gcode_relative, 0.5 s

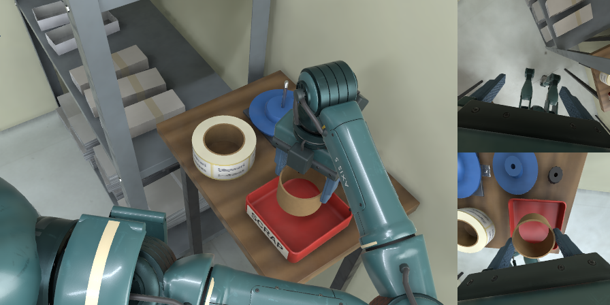R 300 -426 108, 1 0 -100, -49 -87 0, 77. L 388 152 269, 0 0 -100, 0 -100 0, 110. Base. Camera -138 -362 712, 62 9 -78, 15 -99 1

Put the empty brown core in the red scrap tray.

T1 G91 G1 X-3.1 Y-0.9 Z-9.1 A0.0 B0.0 C0.0 S72.3
